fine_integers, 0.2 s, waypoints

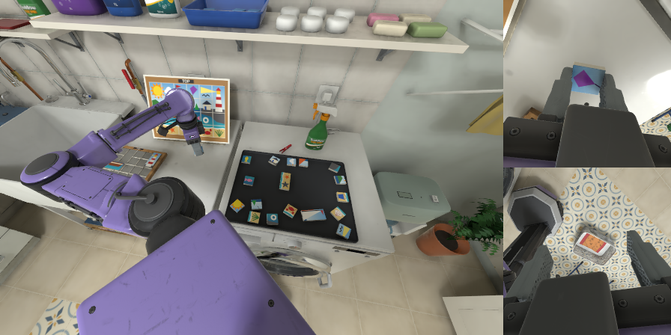R 258 -561 464, 0 0 -100, 0 -100 0, 94. L 246 576 90, 1 -1 -100, -33 -94 0, 37. Base. Head 50 52. Camera 98 57 608, 39 47 -79, 77 -64 0
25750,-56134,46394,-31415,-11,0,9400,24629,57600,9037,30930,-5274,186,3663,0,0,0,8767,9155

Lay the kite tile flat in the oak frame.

25777,-56120,46381,-31423,-11,3,9400,17710,65064,8424,30276,-8355,60,15,-1,-2,5,8746,9152
